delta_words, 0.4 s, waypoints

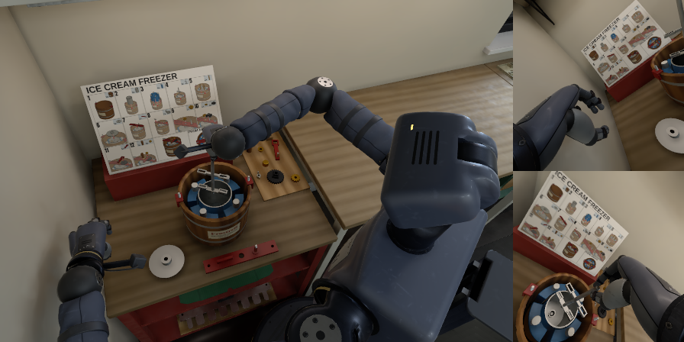R -81 703 613, -4 99 14, -30 -15 94, 0, tips 16 37 124, 16 56 126, 6 45 62, -10 42 56, -22 42 51. L -322 768 371, -11 94 32, 31 34 -89, 32, tips 14 -24 124, 24 -70 125, 6 -71 125, -10 -40 66, -21 -39 60. Base. Camera 1063, 5 78 62, 100 -6 0

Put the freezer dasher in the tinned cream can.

R down 92 away 1 tipaway 2 tipright 1t501513496i502488496m500500500r500499501l501499500 L right 0 close 1t500500500i500499500m500500500r500500500l499500499
